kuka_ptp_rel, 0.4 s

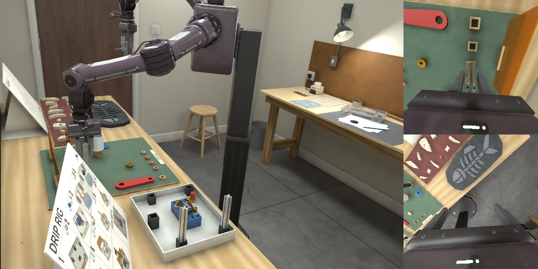R joints 135 31 -128 98 -73 35 150, 504 -183 393, 0 0 -100, 0 -100 0, 110. L joints 55 70 -72 80 -72 -9 42, 445 468 106, 0 1 -100, 82 58 0, 30. Torso joints 893. Base. Camera -58 1468 655, 8 -92 -39, -99 -12 8

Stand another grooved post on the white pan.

L: PTP_REL {A1 -0.27, A2 0.35, A3 0.08, A4 0.29, A5 0.62, A6 0.21, A7 -0.10}
L: GRIP(0.0)
